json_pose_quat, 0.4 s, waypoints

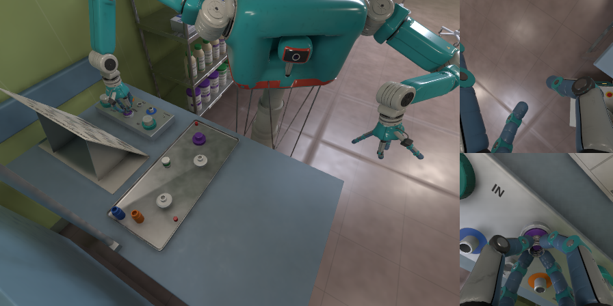R 40 -658 926, 1 1 -100, -69 -73 -1, 14, tips 0 -13 123, 14 0 123, 0 14 123, -14 0 123. L 418 273 993, 27 28 -92, 66 -75 -4, 36, tips 0 25 124, 96 0 108, 0 -24 123, -96 0 108. Base. Camera 793 -332 1578, -58 10 -81, 13 99 3
{"right": {"position": [0.040, -0.658, 0.926], "rotation": [0.005, -0.929, 0.371, -0.004], "gripper": 0.014, "thumb": [0.000, -0.013, 0.123], "index": [0.014, 0.000, 0.123], "middle": [0.000, 0.014, 0.123], "ring": [-0.014, 0.000, 0.123]}, "left": {"position": [0.418, 0.273, 0.993], "rotation": [0.086, -0.918, -0.342, -0.180], "gripper": 0.036, "thumb": [0.000, 0.025, 0.124], "index": [0.096, 0.000, 0.108], "middle": [0.000, -0.024, 0.123], "ring": [-0.096, 0.000, 0.108]}, "base": [0.000, 0.000, 0.000]}

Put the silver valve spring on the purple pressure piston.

{"right": {"gripper": 0.022, "thumb": [0.000, -0.018, 0.123], "index": [0.019, 0.000, 0.123], "middle": [0.000, 0.019, 0.123], "ring": [-0.018, 0.000, 0.123]}, "left": {"position": [0.419, 0.273, 0.993], "index": [0.096, 0.000, 0.109], "middle": [0.000, -0.025, 0.123]}}
